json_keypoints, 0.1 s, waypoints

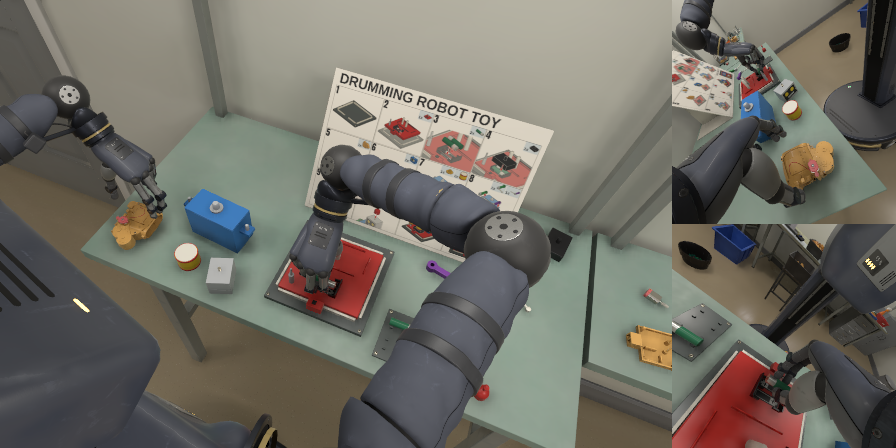R 439 -115 858, 0 0 -100, -99 12 0, 9, tips 15 33 124, 24 57 125, 6 57 125, -10 42 56, -22 42 51. L 490 293 873, -13 3 -99, 11 99 1, 83, tips 15 2 124, 23 -96 126, 7 -96 125, -10 -40 66, -21 -39 60. Base. Camera 36 -214 1591, 59 12 -80, 27 -96 5
{"right": {"points": [438.5, -115.0, 977.9, 453.2, -116.8, 857.9, 424.0, -113.4, 857.9], "thumb": [15.3, 32.8, 124.3], "index": [24.2, 57.3, 125.2], "middle": [6.0, 57.2, 125.0], "ring": [-10.4, 41.8, 56.0], "little": [-22.0, 41.7, 50.8]}, "left": {"points": [505.3, 289.5, 992.1, 495.2, 344.2, 873.9, 483.9, 241.5, 872.5], "thumb": [14.7, 2.4, 124.1], "index": [23.3, -95.7, 125.5], "middle": [6.6, -96.2, 125.3], "ring": [-9.9, -40.0, 66.0], "little": [-21.0, -39.2, 59.9]}, "base": [0.0, 0.0, 0.000]}

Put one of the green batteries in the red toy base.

{"right": {"points": [437.8, -115.4, 970.7, 447.8, -116.6, 850.7, 427.9, -114.3, 850.7], "thumb": [16.2, 44.2, 121.1], "index": [23.1, 51.8, 123.4], "middle": [6.2, 51.7, 123.3], "ring": [-9.7, 41.3, 56.6], "little": [-21.3, 41.0, 51.4]}, "left": {"points": [505.2, 289.3, 992.2, 495.1, 344.0, 874.0, 483.8, 241.3, 872.6], "thumb": [14.8, 2.4, 124.1], "index": [23.3, -95.9, 125.5], "middle": [6.3, -96.5, 125.2], "ring": [-9.9, -40.0, 66.1], "little": [-20.7, -39.2, 59.9]}, "base": [-0.1, 0.0, 0.000]}
